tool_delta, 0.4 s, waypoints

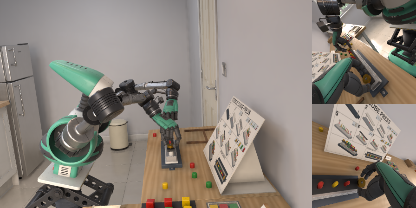R 32 441 1244, -1 100 0, 85 0 -52, 32, tips 14 23 124, 24 70 125, 6 71 126, -10 41 60, -22 40 55. L 34 440 1500, -1 100 1, 24 -1 97, 33, tips 15 -23 125, 23 -70 126, 7 -71 126, -10 -41 60, -22 -40 55. Base. Camera 544, -1 21 98, 100 7 0

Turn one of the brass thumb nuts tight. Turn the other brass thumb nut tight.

R498500500500500399499t500500500i500500500m500500500r500500502l501499503 L501500499501499401501t500500500i500500500m500500500r500500504l500500503 B500500500
